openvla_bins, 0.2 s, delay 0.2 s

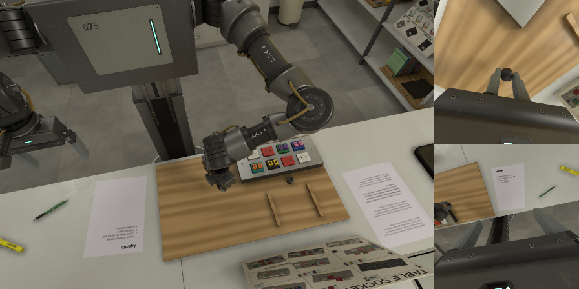R -379 33 604, 5 55 84, -98 20 -7, 110. L 11 144 894, 5 55 83, 63 63 -46, 25. Base. Camera 935, -4 -55 -84

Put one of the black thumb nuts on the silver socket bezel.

128 128 128 128 128 128 255 151 103 147 126 97 79 35 128 128 128
